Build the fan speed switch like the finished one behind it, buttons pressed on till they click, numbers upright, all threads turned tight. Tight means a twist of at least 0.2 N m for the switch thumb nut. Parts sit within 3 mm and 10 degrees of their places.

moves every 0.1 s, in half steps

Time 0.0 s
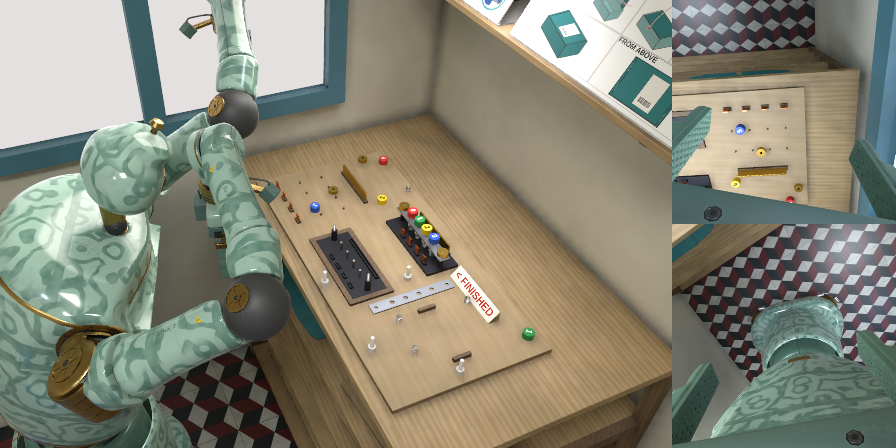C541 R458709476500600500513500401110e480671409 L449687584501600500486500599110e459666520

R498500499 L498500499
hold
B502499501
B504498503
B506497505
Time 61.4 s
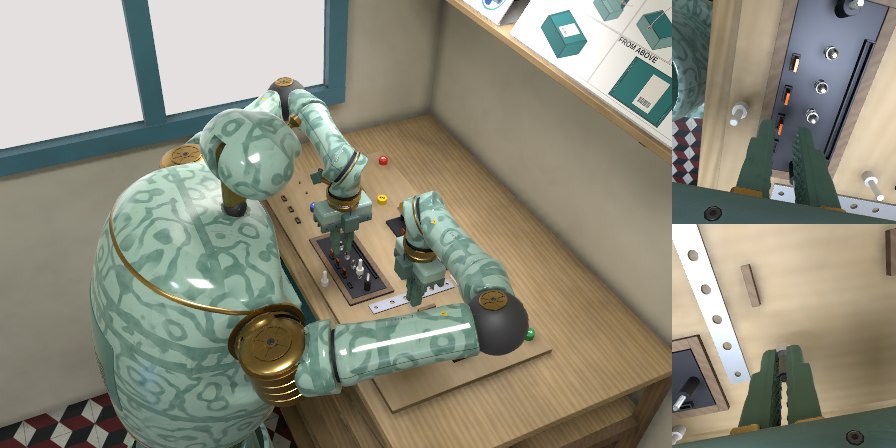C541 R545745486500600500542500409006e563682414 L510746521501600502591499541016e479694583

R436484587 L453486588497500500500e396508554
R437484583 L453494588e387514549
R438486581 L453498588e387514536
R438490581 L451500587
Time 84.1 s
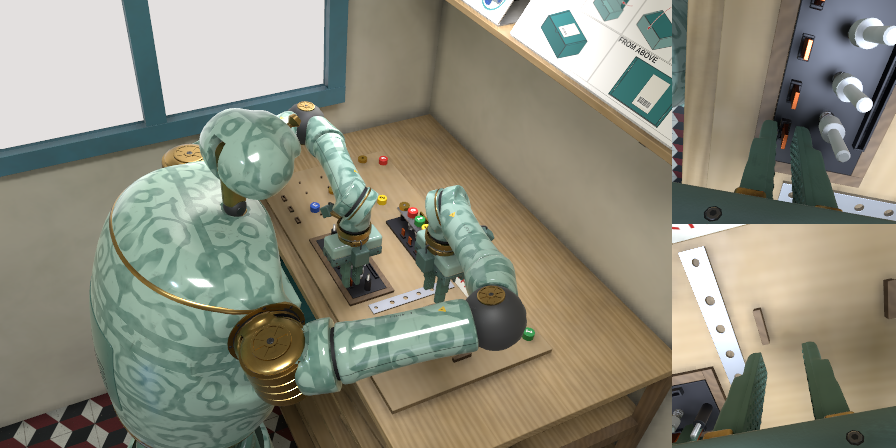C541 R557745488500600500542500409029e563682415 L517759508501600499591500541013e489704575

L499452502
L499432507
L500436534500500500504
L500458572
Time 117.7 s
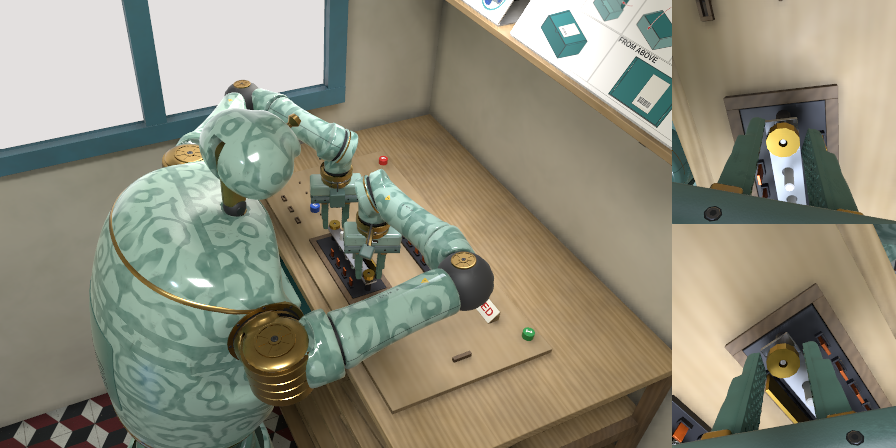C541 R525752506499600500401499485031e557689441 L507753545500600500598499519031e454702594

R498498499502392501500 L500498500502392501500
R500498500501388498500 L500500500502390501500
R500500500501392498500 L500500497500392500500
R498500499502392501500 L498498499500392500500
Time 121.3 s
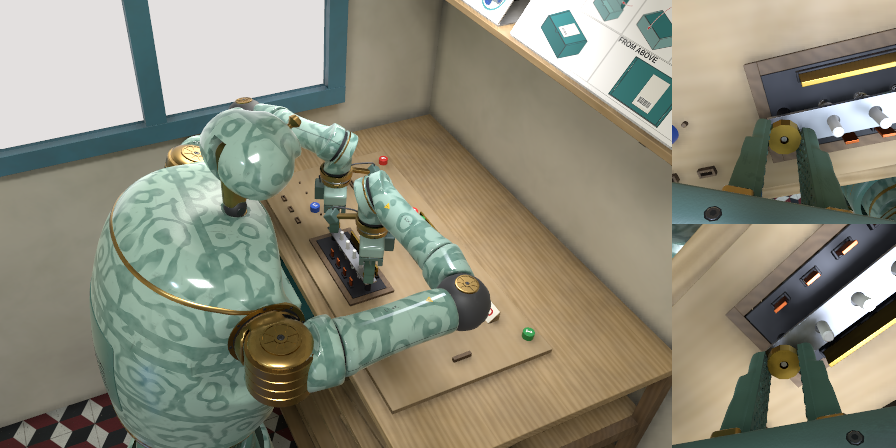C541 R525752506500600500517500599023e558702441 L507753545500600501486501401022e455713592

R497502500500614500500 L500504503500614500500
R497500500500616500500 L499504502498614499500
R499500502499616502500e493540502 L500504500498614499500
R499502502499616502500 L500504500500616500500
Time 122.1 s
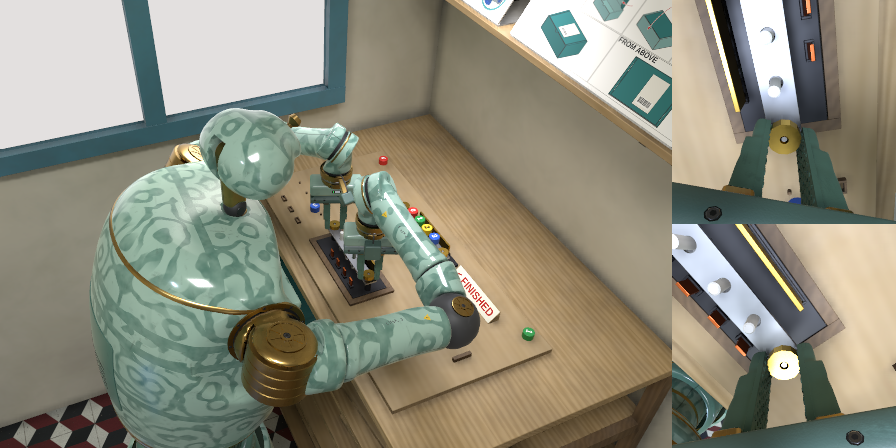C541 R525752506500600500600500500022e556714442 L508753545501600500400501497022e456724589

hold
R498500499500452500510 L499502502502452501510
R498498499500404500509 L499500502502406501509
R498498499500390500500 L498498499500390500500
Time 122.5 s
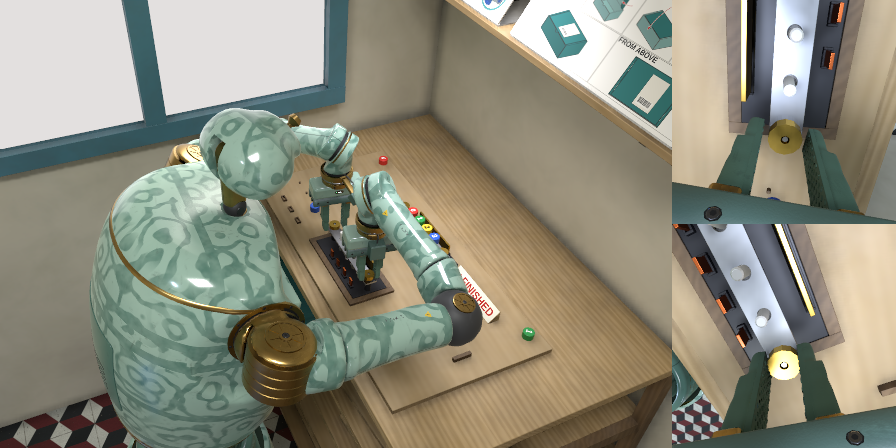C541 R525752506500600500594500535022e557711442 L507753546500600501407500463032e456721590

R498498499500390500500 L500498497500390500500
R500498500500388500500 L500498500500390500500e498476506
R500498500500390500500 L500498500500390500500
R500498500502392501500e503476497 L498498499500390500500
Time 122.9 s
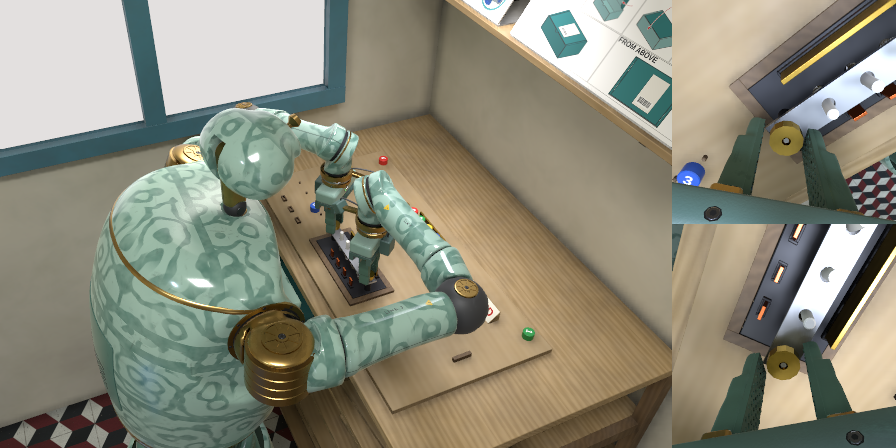C541 R525752506500600500536500593031e558703441 L507753545500600500467500406031e455715592

R498498499502390501500 L498498499502390501500
R498500499500390500500 L500498500502392501500
R500500500502390501500 L500498500500392500500
R500498500502390501500 L500500500500390500500
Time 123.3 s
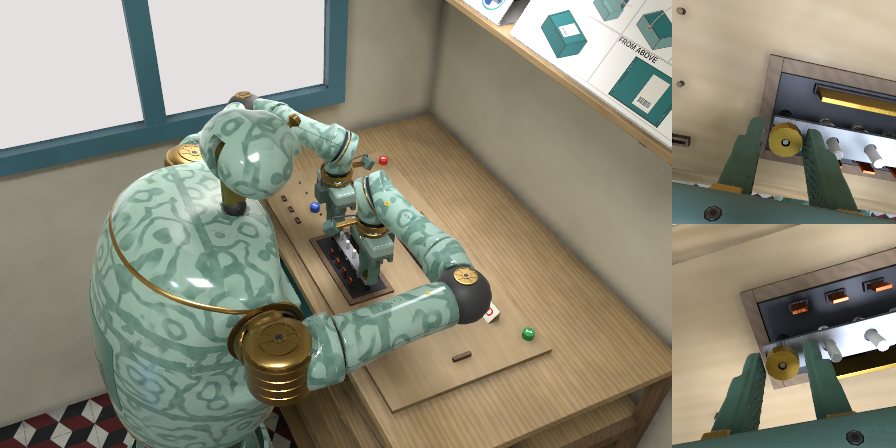C541 R525752506499600500453500588031e558697441 L507753546500600501549500413031e454709593

R500498497503392500500 L498500499500390500500
R498498499503390500500 L498498499500390500500
R500498500502390501500 L498498499502392501500
R500500500500392500500e497486503 L500498500502392501500
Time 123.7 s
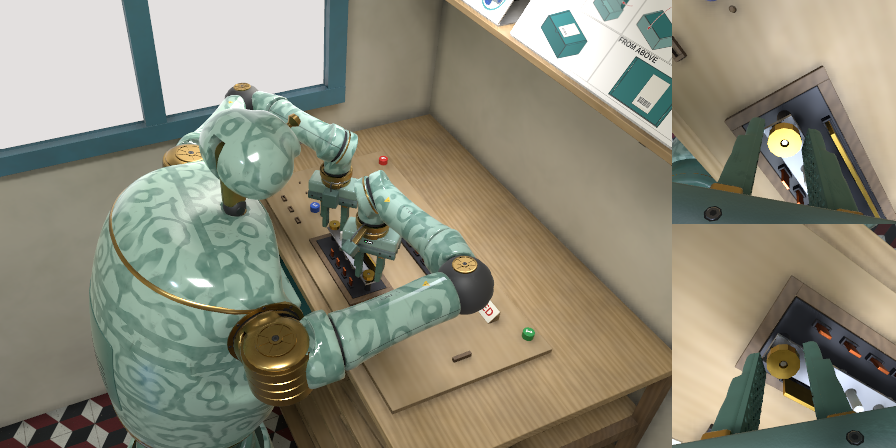C541 R525752506499600500403499524031e557691441 L507753545500600501598500478031e454703594

R500498500500390500500 L500498500500390500500
R498498499502390501500 L498500499500390500500
R498498499502392501500 L498500499500390500500
R498500499502392501500 L500498497500390500500
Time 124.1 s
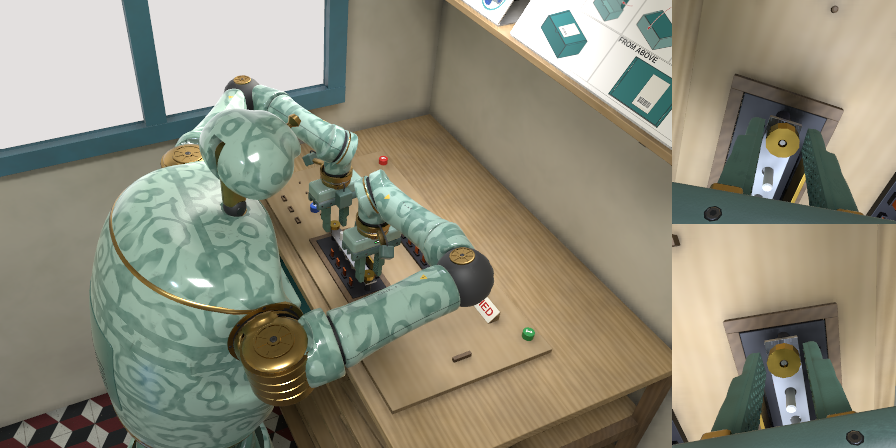C541 R525752506499600500417499444031e557687441 L507753545501600501581499559031e454699594

R500498500502390501500 L500498500500390500500
R498500499502388501500 L500498500500390500500
R498498499503390500500 L500498500500392500500
R500498500501390498500 L498498499500390500500
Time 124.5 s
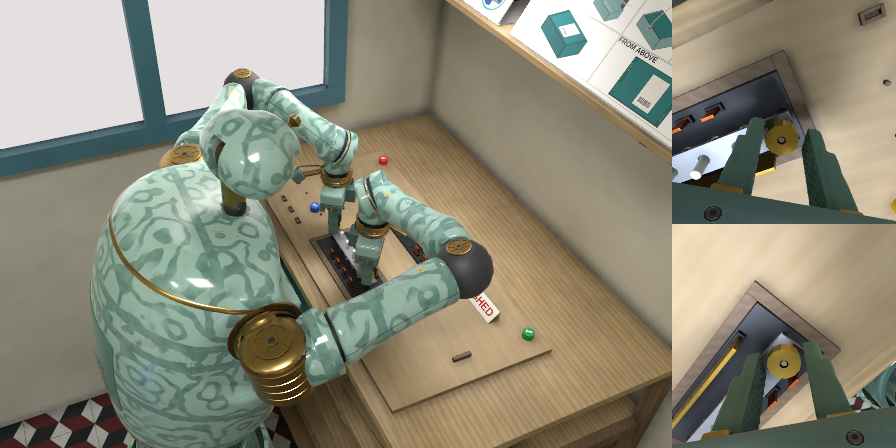C541 R525752506499600501488500401031e556683441 L508753545501600501510499600031e454694594

R500498500500392500500 L498500499500390500500
R498500499502392501500 L498500499500392500500
R498500499502398501500 L500498500500398500500
R498498499500436500500 L500498500500436500500
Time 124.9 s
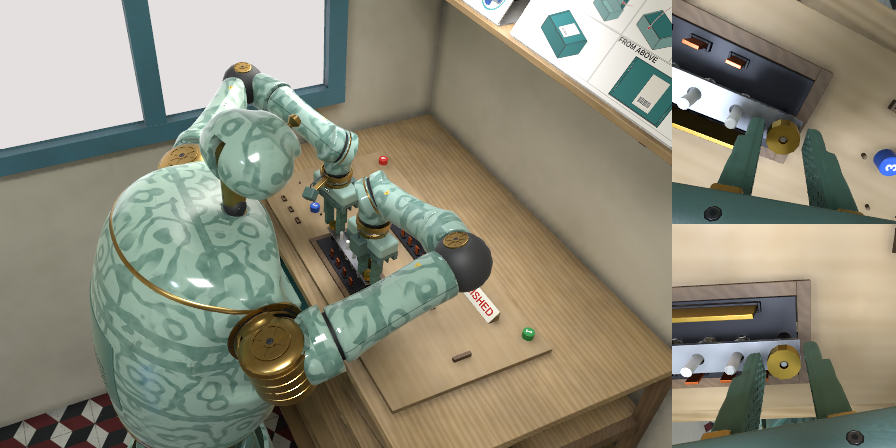C541 R525752506499600501564501423031e555679442 L507753545500600501434499575031e454690593

R500498500500480500469 L498498499498480499469
R500500500500514500500 L498500499498514499500
R500500500500536500500 L498500499500538500500
R498500499498570499500e504512498 L498500499500572500500
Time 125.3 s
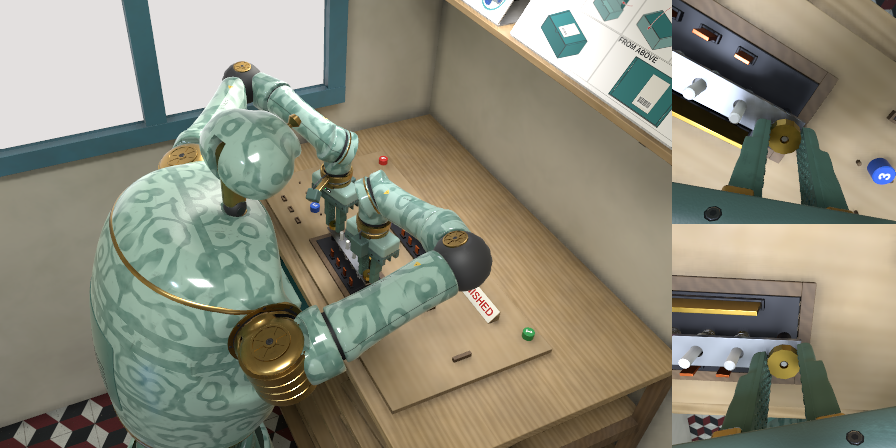C541 R525752506499600500561501421022e555679442 L508753545501600501437500577022e454691593

R498500499498602499500 L497500500500602500500
R498500499498616499500 L497500500500614500500
R498502499497618500500 L499500502500616500500
R498502499497616500500 L499502502500616500500
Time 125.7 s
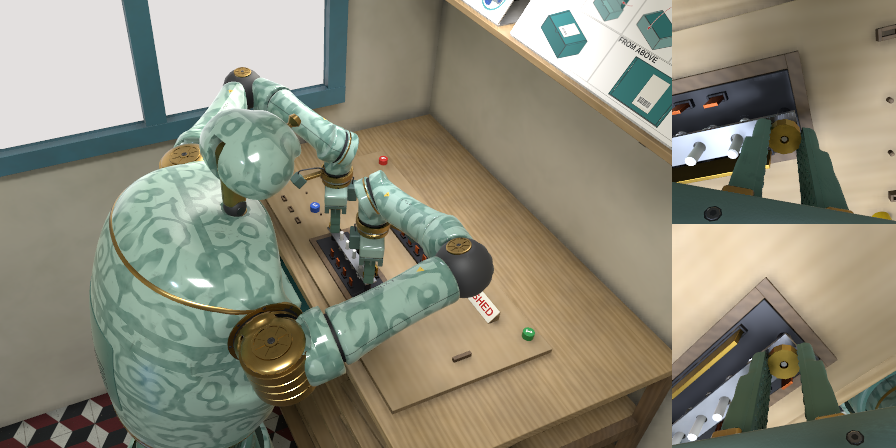C541 R525752506499600501483501401022e556683441 L508753545501600501514499599022e454695594

R498502499497618500500 L497502503500618500500
R498502499497616500500e506526499 L497502503500616500500
R498502499497618500500 L497502503500618500500
R498502499497616500500 L499502504501618498500
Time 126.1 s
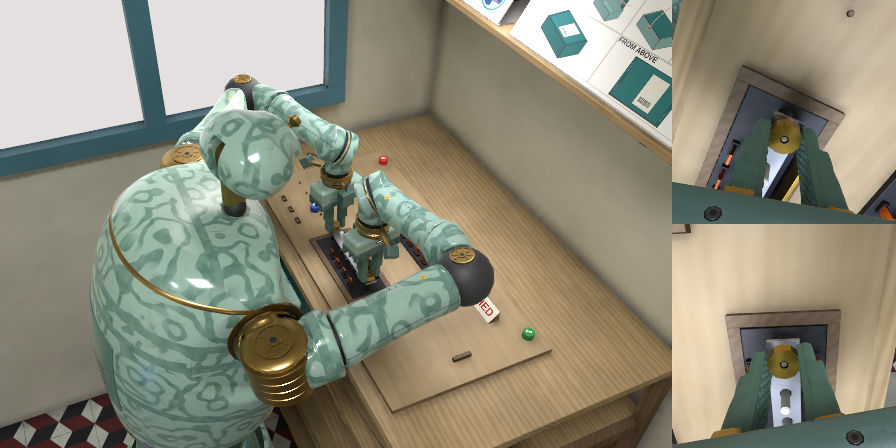C541 R525752506500600501412500452022e557687441 L508753545500600500586500551022e454699594

R498502499497618500500 L499502504501618498500
R499502502499618502500 L499502504501618498500
R499502502499616502500 L501502506501616498500e498530499
R499502502499618502500 L501502506501618498500
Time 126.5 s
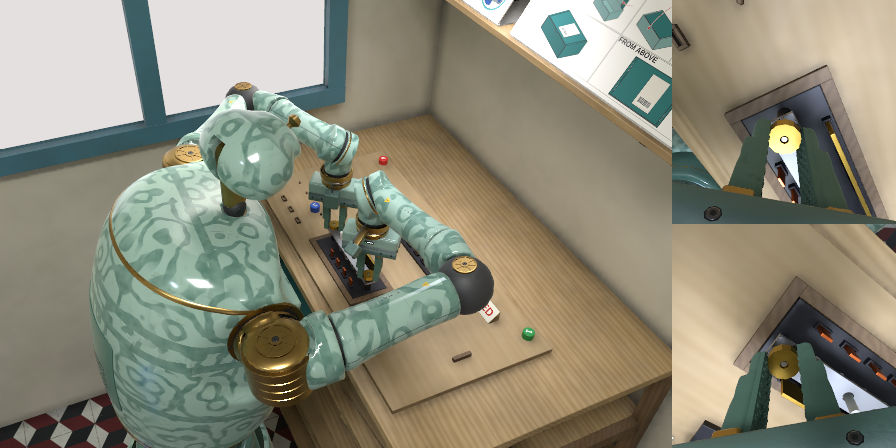C541 R525752506500600501408500539022e558692441 L507753545500600500593500464022e454705594

R499502502497616500500 L501502506500616497500
R499502502497616500500e502536501 L502502504500616497500
R499502502500616500500 L502502504500616497500
R499502502500618500500 L502502504500618497500
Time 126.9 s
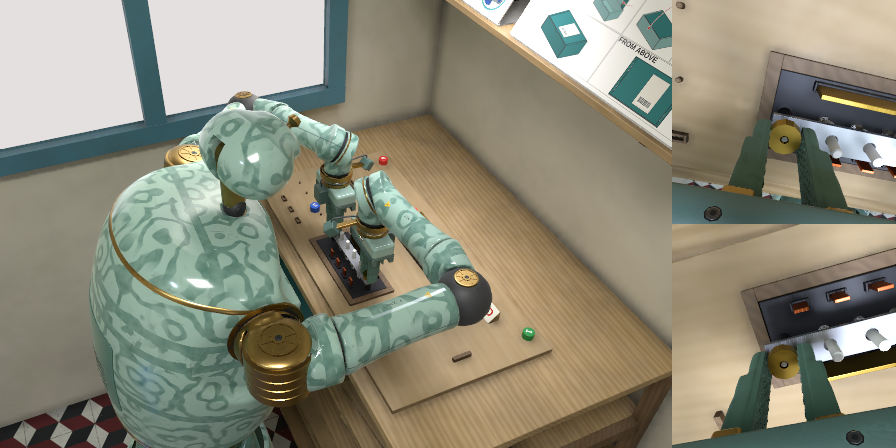C541 R525752506500600500473499596022e558699441 L507753545500600501530501405022e455710593

R499502502498616499500 L502502504500616497500
R497502500497616500500 L502502501500618497500
R497502500499618502500 L502502501498618499500
R497502500499616502500 L502502501498616499500e502538491
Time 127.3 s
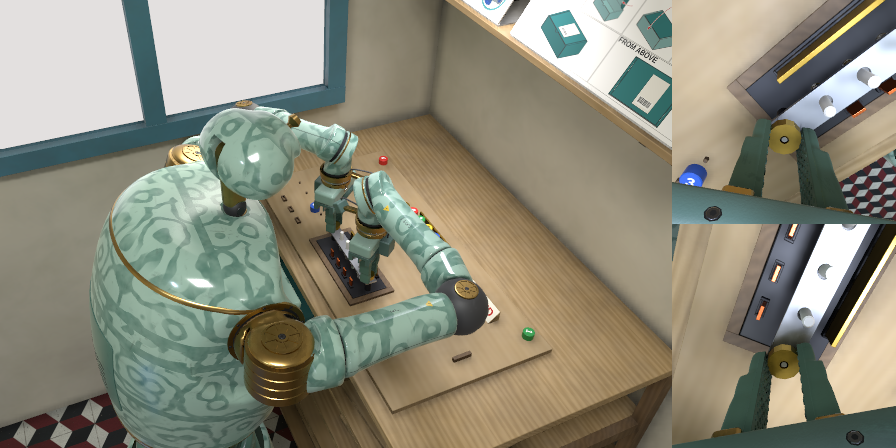C541 R525752506500600500558500581022e558705441 L507753545500600501444501417022e455715592

R497502500499616502500 L500502500498616499500
R497502500499618502500 L500502500498616499500
R497502500499608502500 L500502500498608499500
R497502500499566502500 L500502500500568500500
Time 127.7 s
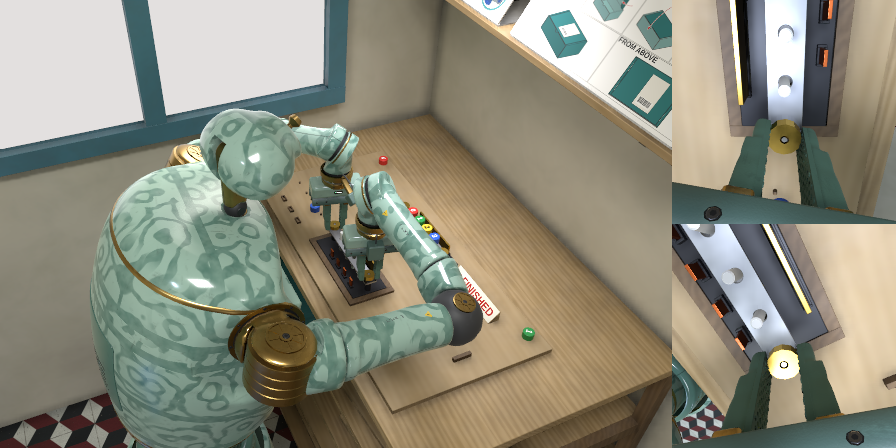C541 R525752506500600500600500507022e556712442 L508753545500600501401500489022e456722590

R497502500499522502500
hold
L498502499500500500500
R497502500500490500510 L498502499500492500510
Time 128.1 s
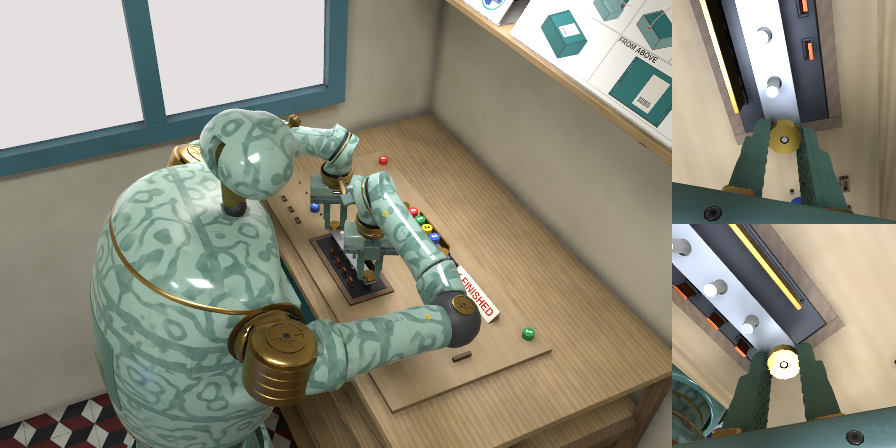C541 R525752506500600500600500497022e556713442 L508753545500600501400500500022e456723590

R497500500500452500509 L498502499500452500509
R499498502502410501500e504480498 L500500500500410500500e495482506
R500498500502392501500 L498496499500394500500
R500498497500392500500 L498498499500392500500
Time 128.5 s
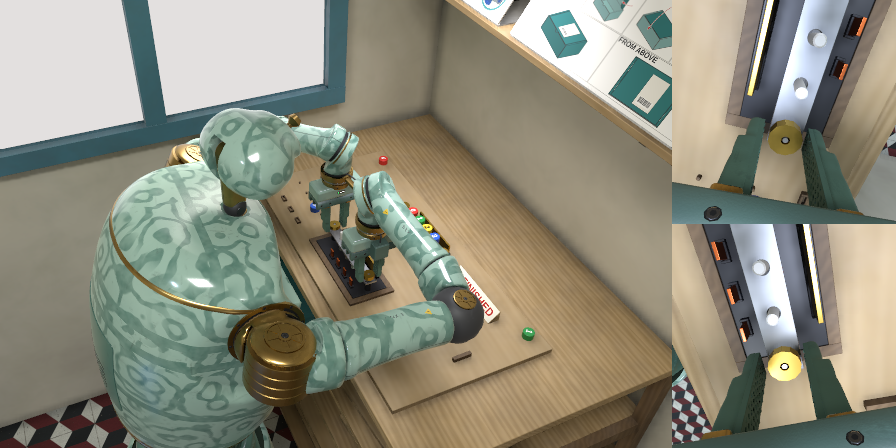C541 R525753506499600501585500552031e557709441 L507753545500600500416500446031e455719591

R500498497500390500500 L500498500500390500500
R500498500500390500500 L500498500500392500500
R500498500502392501500 L498498499502392501500
R498500499502392501500 L498498499502390501500
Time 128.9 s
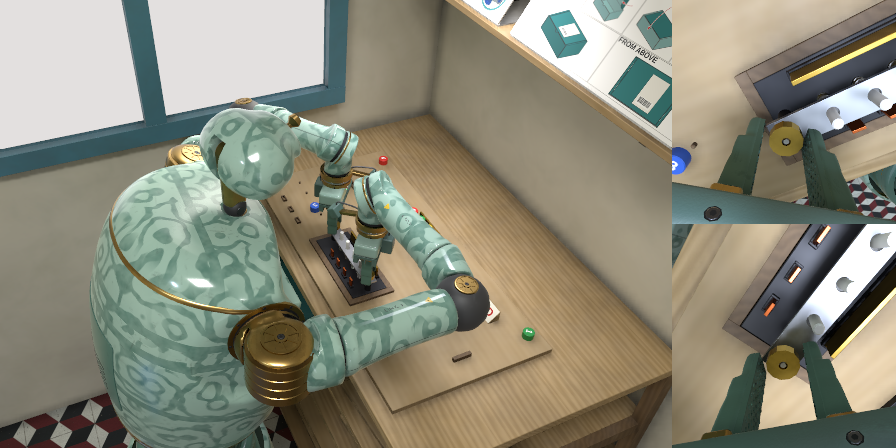C541 R525752506499600500518500598031e558701441 L507753545500600501485501401031e455712593

R498500499502392501500e500478500 L500498500500392500500e497482503
R498498499500390500500 L500498500500392500500
R500498500501388498500 L500500500500388500500
R500498500503390500500 L498500499500388500500
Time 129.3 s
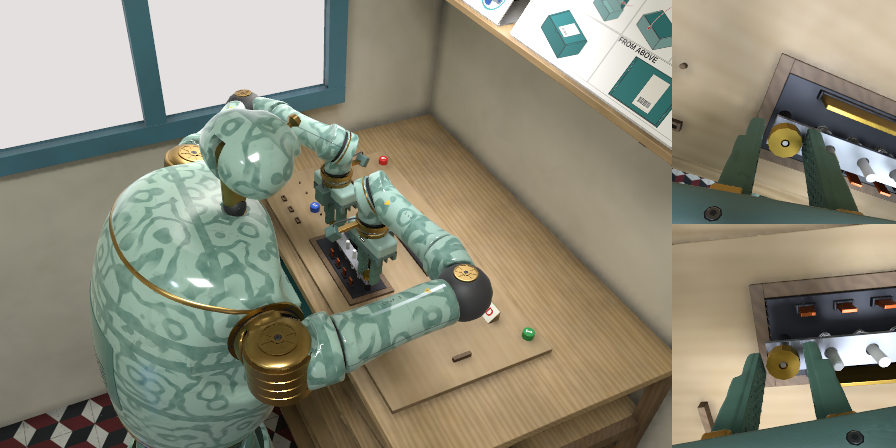C541 R525752506500600500438500578031e558695441 L507753546500600500564500423031e454708593

R498498499502392501500 L498498499502392501500
R498498499502392501500 L498498499502392501500
R500500500502390501500 L501498498500392500500
R500500500500390500500e498482499 L500498500500390500500
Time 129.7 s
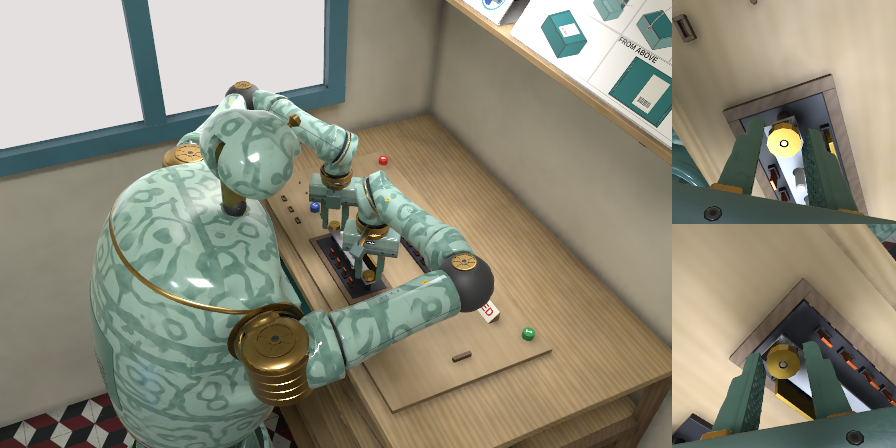C541 R525752506499600500400499506031e557690441 L508753545500600501600500496031e454703594

R498498499500390500500 L500500500500390500500
R498498499502392501500 L498500499500392500500
R500498500502390501500 L498498499500390500500
R500498500502390501500 L498498499500390500500
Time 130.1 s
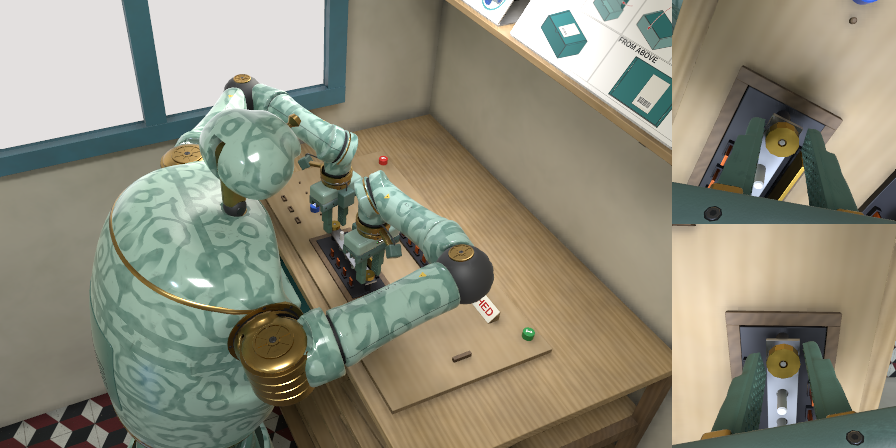C541 R525752506499600500429500430031e556685441 L507753545501600501569499572031e454698594

R498500499502388501500 L500498500500388500500
R498500499503390500500 L500498500499390502500
R500500500501390498500 L498498499499390502500
R500498500500392500500 L498500499500392500500
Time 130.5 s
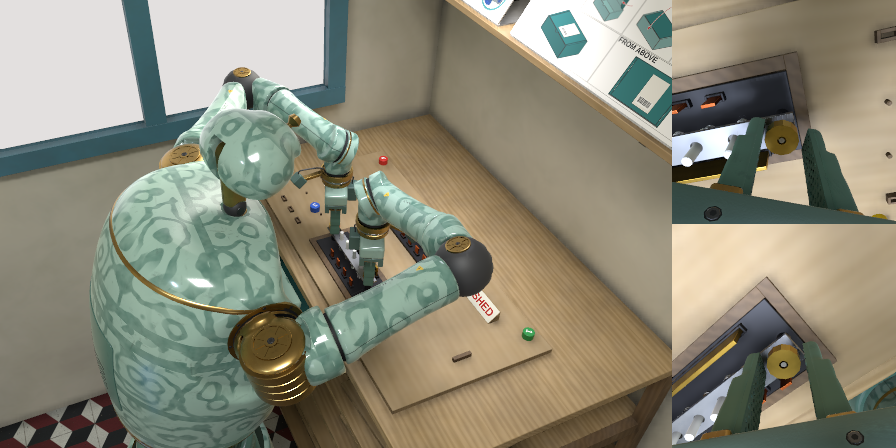C541 R525752506500600501506501400031e555681442 L507753545500600500491500600031e454694594

R498498499500390500500 L498500499500390500500
R498498499502398501500e498492499 L498498499500398500500
R498498499500436500500 L500498500500436500500
R500500500500480500469 L500500500500480500469
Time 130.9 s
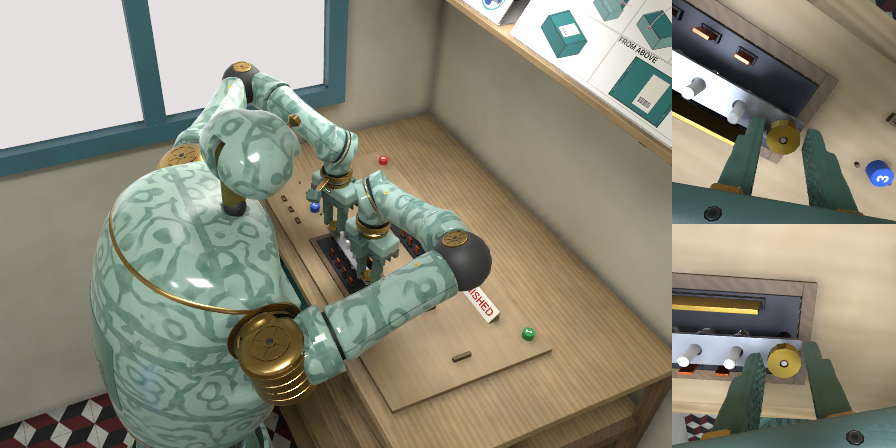C541 R525752506499600500566501425031e555679442 L507753545501600501432500573031e454690593

R500500500500512500500 L500500500500514500500
R500500500500536500500 L498498499500536500500
R498500499500570500500 L498500499500570500500
R498500499500602500500 L497500500500602500500
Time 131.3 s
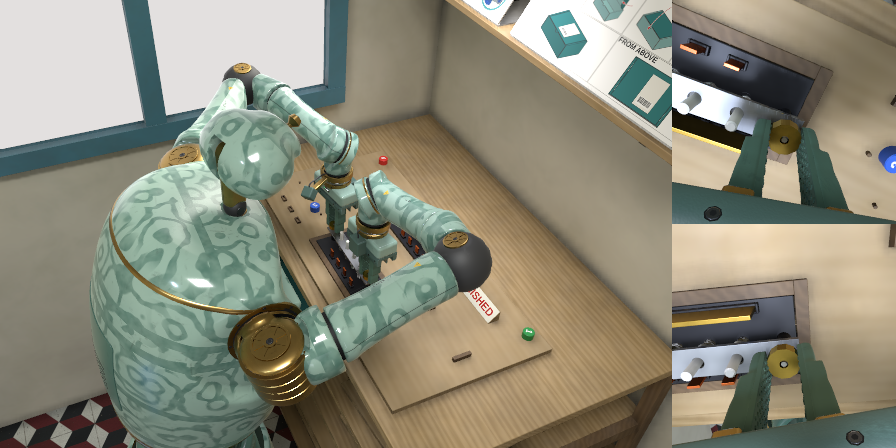C541 R525752506499600500545501411022e555680442 L508753545501600501453500588022e454692594

R498500499498614499500 L497500500500612500500
R500502500497616500500e506522499 L497500500500616500500
R498502499497616500500 L499500502500618500500
R498502499498614499500 L499502502500614500500
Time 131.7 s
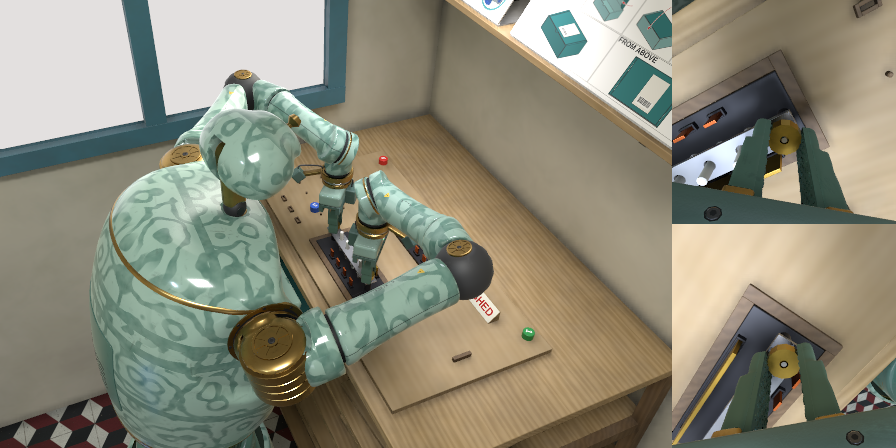C541 R525752506499600501459500409022e556684441 L508753545500600500539499592022e454696594

R498502499498614499500 L497502503500614500500
R498502499497616500500 L497502503500616500500
R498502499497618500500 L499502504501618498500
R498502499497618500500 L499502504501616498500
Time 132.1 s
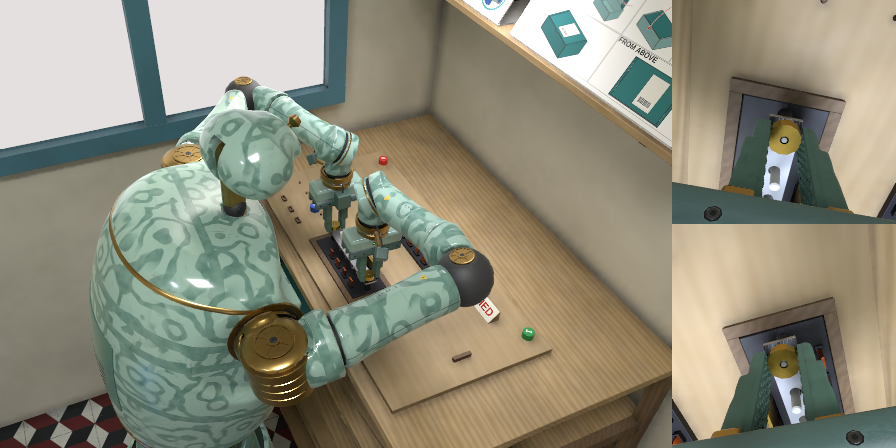C541 R525752506500600501404500474022e557688441 L507753545500600500596500529022e454701594

R498502499497618500500e505530497 L499502504501616498500
R498502499497616500500 L499502504501618498500
R498502499497616500500 L499502504500616497500
R498502499499614502500 L502502504498614499500
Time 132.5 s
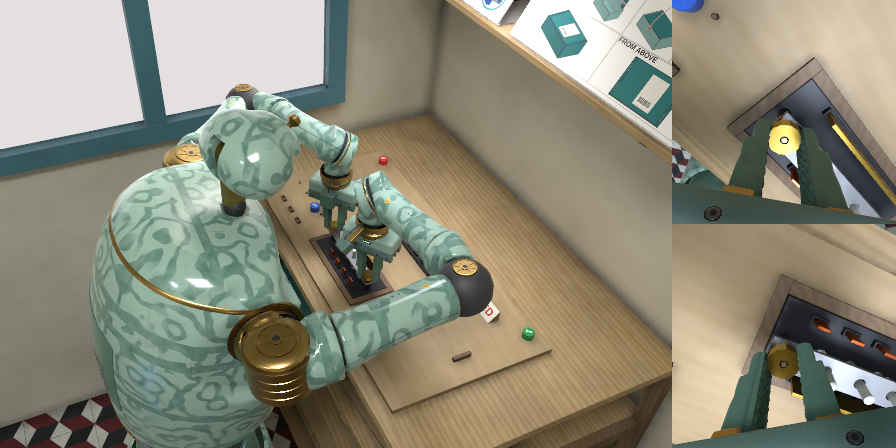C541 R525752506500600501419499558022e558693441 L507753545500600501583500444022e454705594

R498502499499616502500 L502502504500618500500
R497502500497618500500 L502502504501618498500
R497502500497616500500 L500502503500616497500e498534496
R497502500499616502500 L500502503500616497500
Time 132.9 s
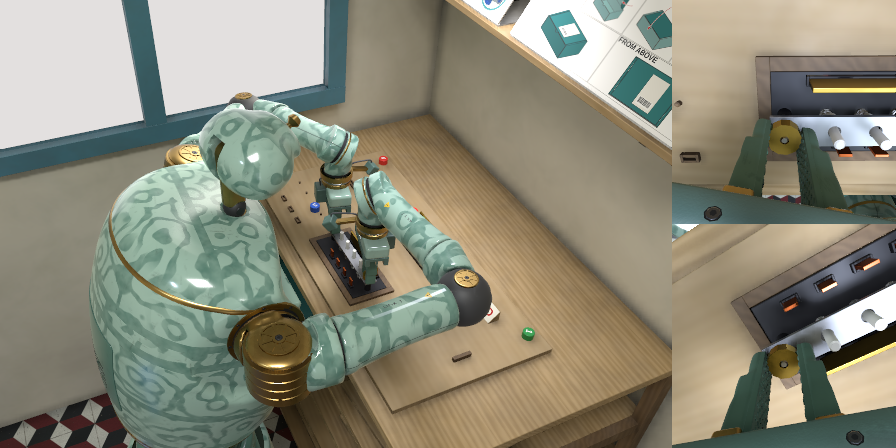C541 R525752506500600501495499600022e558699441 L507753545500600501508501400022e455711593

R497502500499616502500e497540500 L502502501498616499500
R497502500499616502500 L502502501498616499500
R497502500499614502500 L502502501498614499500
R497502500499614502500 L500502500498614499500
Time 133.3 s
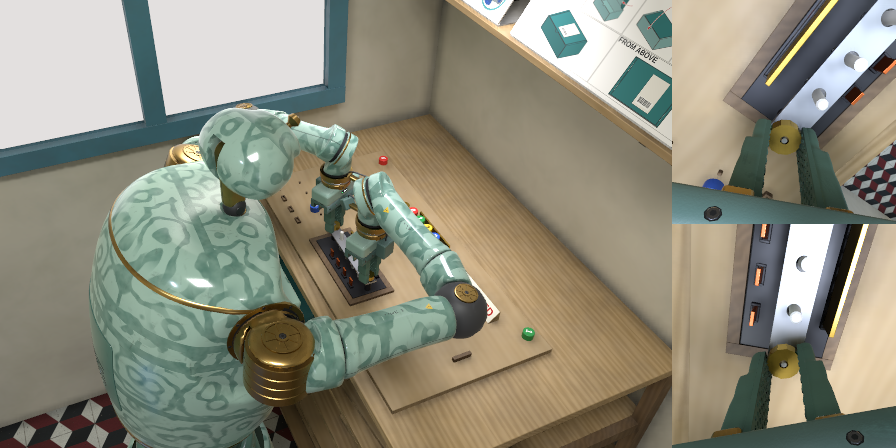C541 R525753506500600501574500567022e557707441 L507753545500600501428501430022e455717591

R499502502499618502500 L500502500498618499500e503540490
R499502502499608502500 L500502500498610499500
R499502502499566502500 L500502500498568499500
R499502502499522502500
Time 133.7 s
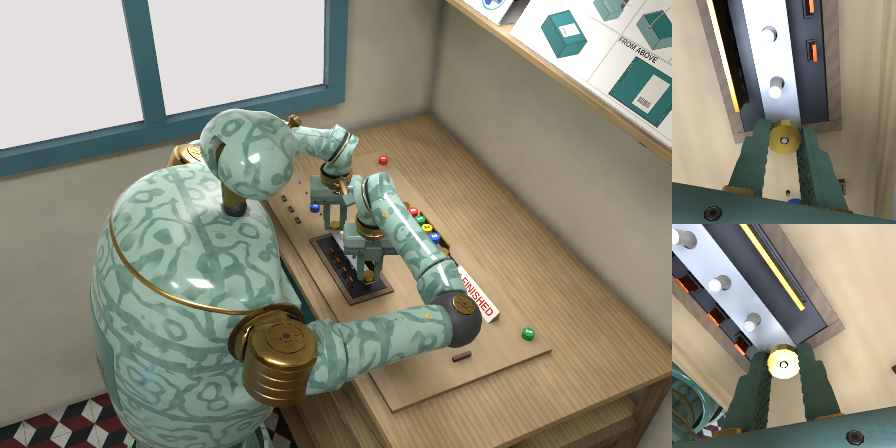C541 R525753506500600500600500500022e556713442 L508753545500600501400501497022e456723590

hold
L498502499500500500500
hold
hold
R499500502500450500510 L498502499500450500510
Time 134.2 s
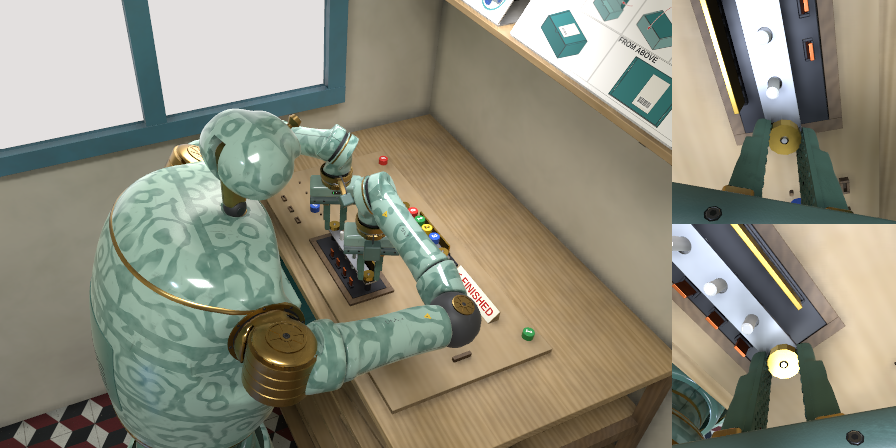C541 R525753506500600500600500498022e556713442 L508753545500600501400501499022e456723590

R499500502502402501509 L498500499500402500509
R500500500502386501500 L500498500500386500500
R498498499502386501500 L500496500500386500500
R498498499500386500500e501472498 L500498500500388500500e498476506
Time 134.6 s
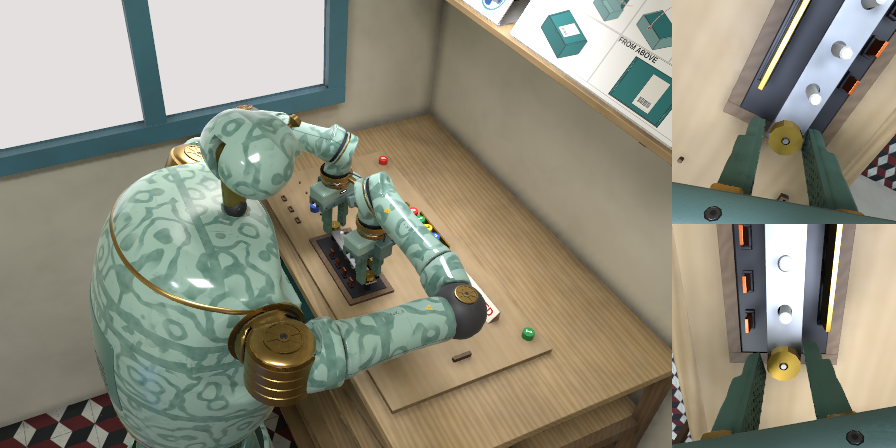C541 R525753506499600500571500571031e558706441 L507753545500600501431501427031e455716592

R498498499500386500500 L498500499500386500500
R500498500502388501500 L498500499500386500500
R500498500502388501500 L500498500500388500500
R498498499502386501500 L500498500502388501500
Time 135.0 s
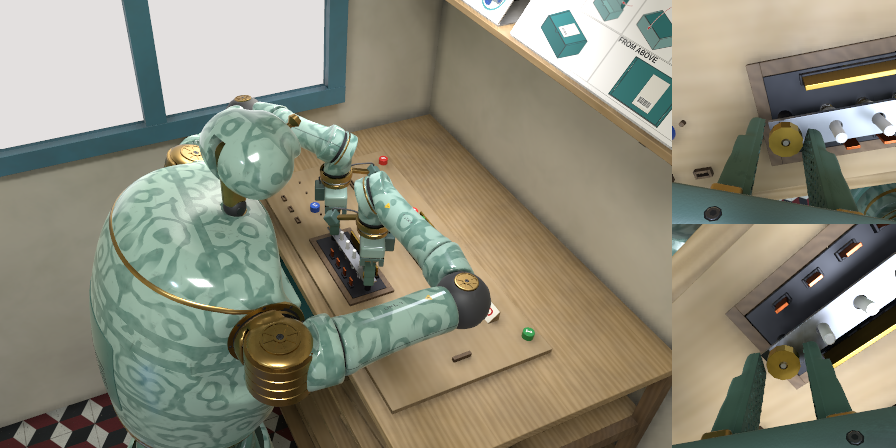C541 R525753506499600500492500600031e558699441 L507754545501600501511501401031e454711593

R498498499502386501500 L498498499502386501500
R500500500503386500500 L498498499500386500500
R500500500503386500500 L500498500500386500500
R498498499500388500500 L500498500500388500500
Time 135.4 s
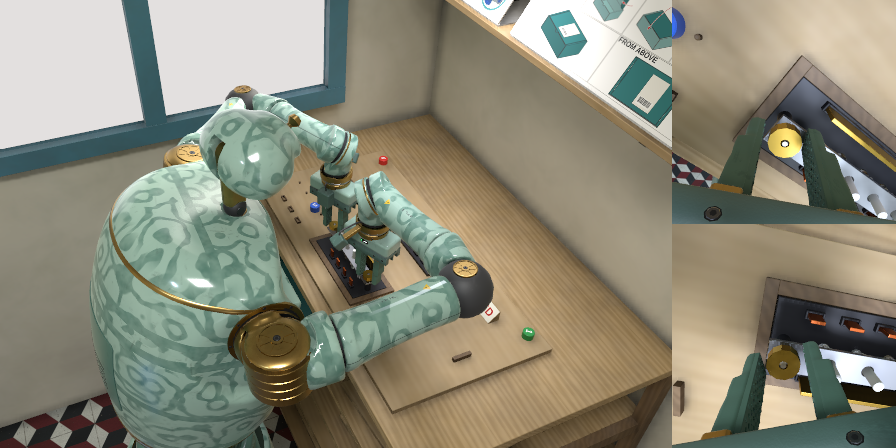C541 R525753506499600500418499557031e558693441 L507753545500600501583500445031e454705594

R498498499500386500500 L500498497500386500500
R500498500502386501500e498484499 L498500499500386500500
R500498500502386501500 L500500500500386500500
R500500500502388501500 L500498500500388500500
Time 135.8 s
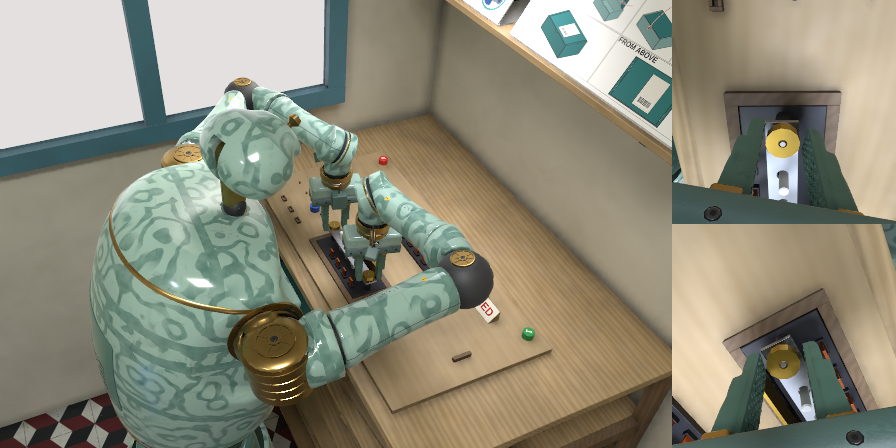C541 R525753506499600500404499473031e557688441 L507754545501600501596499529031e454700594

R498500499502396501500 L498498499500396500500
R498498499502434501500 L498498499500434500500
R498498499500480500469 L500498500500480500469
R500498500500512500500 L498500499499512502500
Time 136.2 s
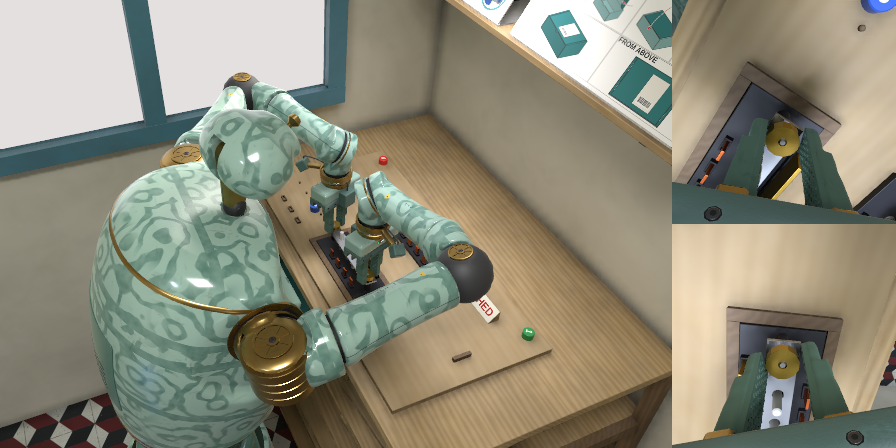C541 R525753506499600500428500431022e556685441 L507753545501600501570499572022e454698594

R500500500500536500500 L500500500500536500500
R500500500500570500500 L500500500500570500500
R500500500498600499500 L500502500500600500500
R500500500498610499500 L500502500500612500500
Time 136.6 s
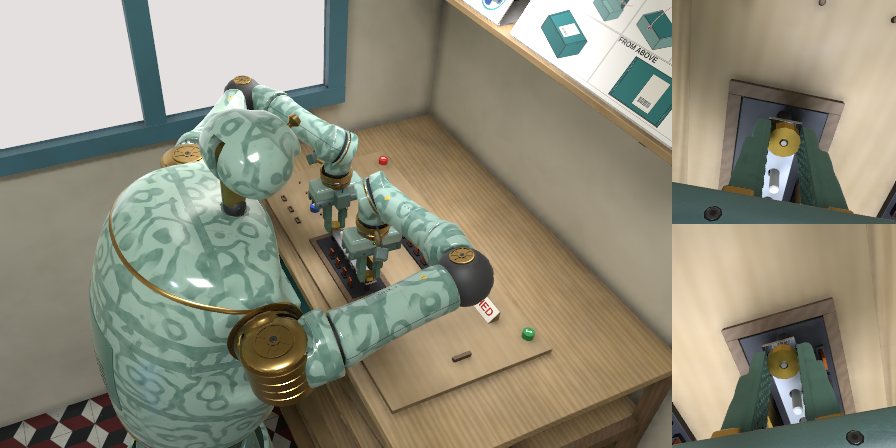C541 R525753506499600500403499474022e557688441 L507753545501600500596499529022e454700594

R500502500498612499500e504528498 L500502500500614500500
R500502500500616500500 L500502500500616500500
R500502500500614500500 L500502500500614500500
R500502500500614500500 L499502502500614500500e503532497
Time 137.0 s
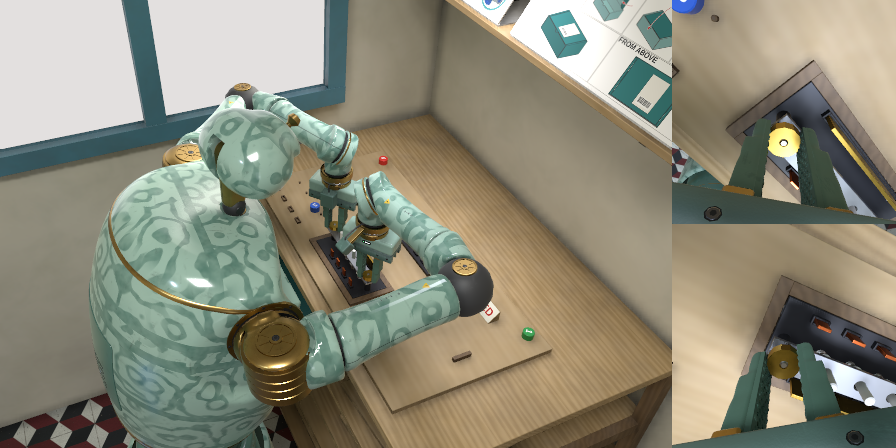C541 R525753506500600500418499558022e558693441 L508753545500600500583500445022e454705594

R500502500500612500500 L499502502500614500500
R498502499497614500500 L497502500500614500500
R498502499497616500500 L497502500500614500500
R497502500497614500500 L499502502498614499500
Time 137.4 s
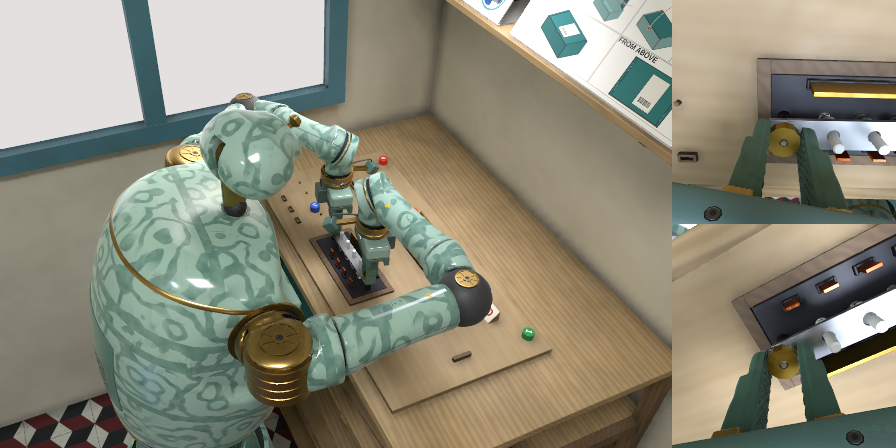C541 R525753506499600501492499600022e558699441 L508753545500600501512501401022e455711593

R497502500497614500500 L499502502498616499500
R497502500498614499500 L499502502498616499500
R497502500500606500500e496538502 L497502503500608500500
R497502500499566502500 L497502503500568500500
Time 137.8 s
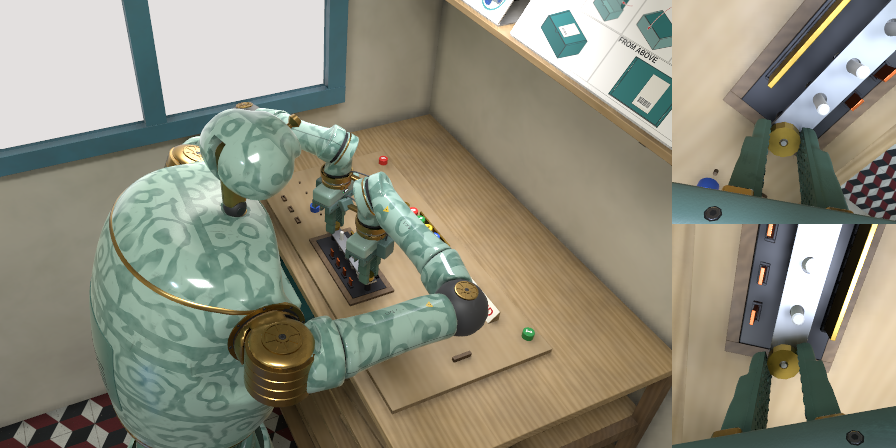C541 R525753506500600500570500572022e557706441 L508753545500600501433501426022e455716592

R499502502499522502500 L499502502500524500500
L499502502
L499502502500504500500
hold
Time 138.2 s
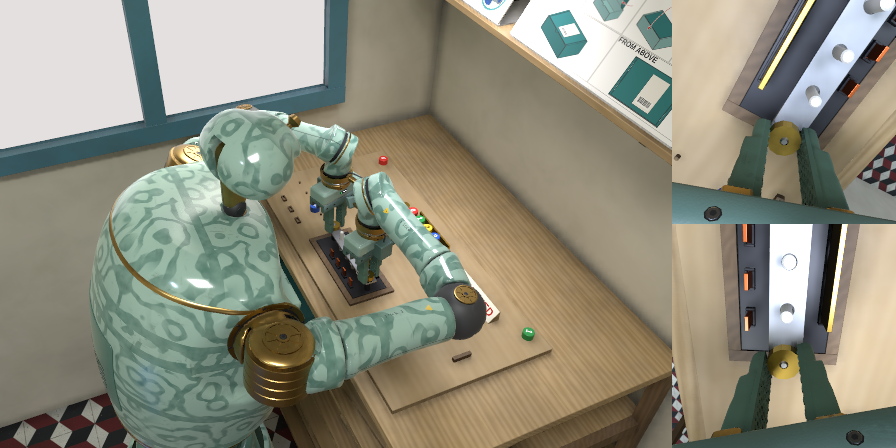C541 R525753506500600500576500564022e557707441 L507753545501600501426501433023e455717592

hold
hold
hold
hold
